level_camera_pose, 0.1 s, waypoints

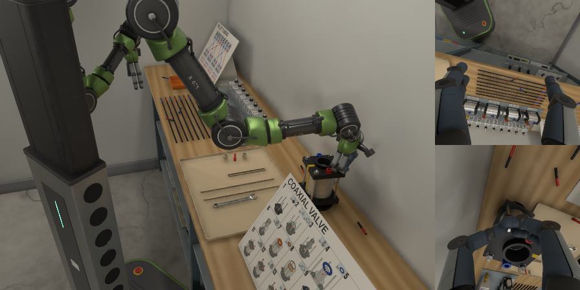R 428 751 985, 0 100 0, -75 0 -67, 0, tips 0 -8 129, 12 0 127, -12 13 132. L -360 644 1492, 0 100 0, -44 0 90, 126, tips 0 75 145, 12 -74 147, -12 -74 147. Base. Camera 1780, 0 55 83, 100 -1 0
R607688496500600500425500433000t500500500i500500500m500500500 L410661623500600500456500590126t500500500i500500500m500500500 B500500500

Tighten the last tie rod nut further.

R607688496500600500431500428000t500502498i500500499m500498498 L410661623500600500455500589126
